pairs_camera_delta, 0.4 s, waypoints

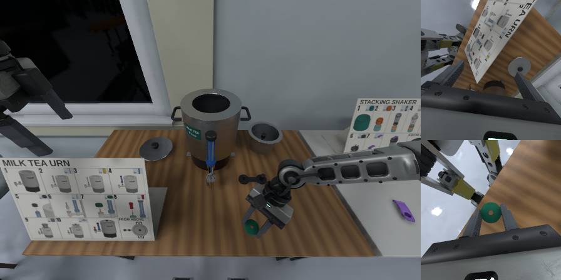R 128 264 429, -37 86 34, -71 -50 50, 40. L -329 -22 296, 0 71 71, -34 -66 67, 110. Base. Head 0 45. Camera 583, 0 -71 -71

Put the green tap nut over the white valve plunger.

R: position x=-39 y=-102 z=-35 rotation rx=-0.2 ry=+17.6 rz=+17.4 grip=-12 | L: position x=+0 y=+0 z=+0 | head pan=-0.1 tilt=-0.1
